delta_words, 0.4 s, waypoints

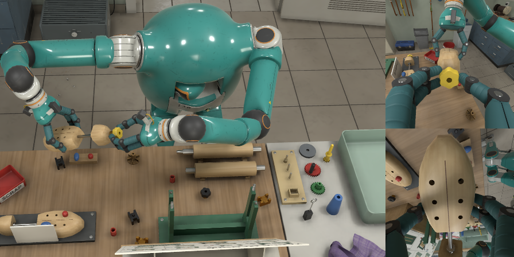R -312 1204 968, 46 88 -12, 25 0 97, 68, tips 0 -45 145, 12 42 146, -12 38 146. L -156 1129 923, -87 43 25, 26 -5 97, 25, tips 0 22 145, 12 -21 146, -12 -20 146. Base. Camera 1408, 4 77 64, 100 -5 0

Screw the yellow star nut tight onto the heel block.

R up 1 tipaway 0 close 15t500531494i500475496m500475495 L right 1 up 1 tipnear 14 cw 7 tipleft 4 close 15t500490497i500509497m500506498 B500500500
